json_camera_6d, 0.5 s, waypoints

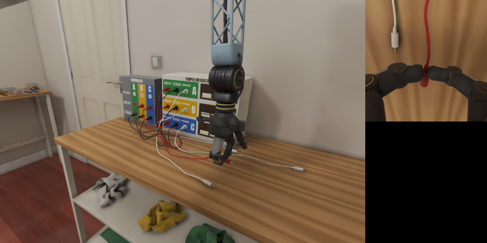R 141 135 621, 3 96 29, 59 -25 76, 3, tips 0 -15 156, 30 126 156, 0 12 159, -30 126 156. Camera 1222, 3 -94 -33
{"arm": {"position": [0.141, 0.135, 0.621], "rotation": [-0.803, -0.149, 0.577, 0.595, -0.252, 0.763], "gripper": 0.003, "thumb": [0.000, -0.015, 0.156], "index": [0.030, 0.126, 0.156], "middle": [0.000, 0.012, 0.159], "ring": [-0.030, 0.126, 0.156]}}

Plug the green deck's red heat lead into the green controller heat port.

{"arm": {"position": [0.002, -0.009, 0.642], "rotation": [-0.968, -0.023, 0.249, 0.246, -0.252, 0.936], "gripper": 0.000, "thumb": [0.000, 0.004, 0.145], "index": [0.030, 0.126, 0.156], "middle": [0.000, -0.019, 0.137], "ring": [-0.030, 0.126, 0.156]}}
